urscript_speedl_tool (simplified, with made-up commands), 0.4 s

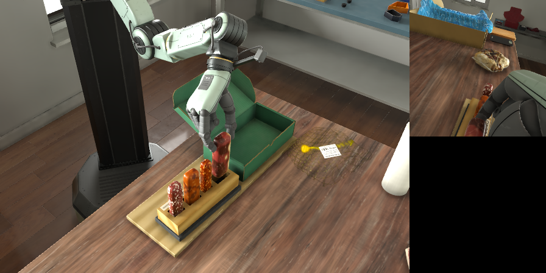R 41 652 721, 25 93 -27, -72 -1 -69, 26, tips 18 25 149, 20 86 150, 8 54 76, -14 52 67. Base. Camera 843, 0 67 75, 100 0 0

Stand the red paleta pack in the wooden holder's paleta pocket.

speedl(in_tool([-0.018, 0.000, 0.038, 0.00, 0.00, 0.00]), a=5)
rq_move(232)
set_thumb([0.000, 0.000, 0.000])
set_index([0.000, 0.000, 0.000])
set_middle([0.000, 0.000, 0.000])
set_ring([0.000, 0.000, 0.000])
set_base([0.000, 0.000, 0.000])
